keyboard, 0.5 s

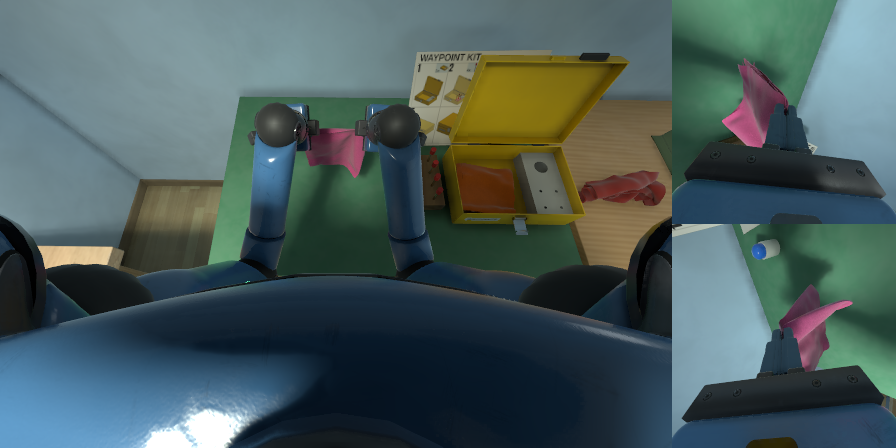R 78 541 465, -13 77 63, -5 63 -78, 3. L -72 541 466, 13 77 62, -4 -62 78, 4. Base. Head 0 69. Camera 834, 0 93 36, 100 0 0

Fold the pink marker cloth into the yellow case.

R> x3 L> x4 B 1 -22 0.0
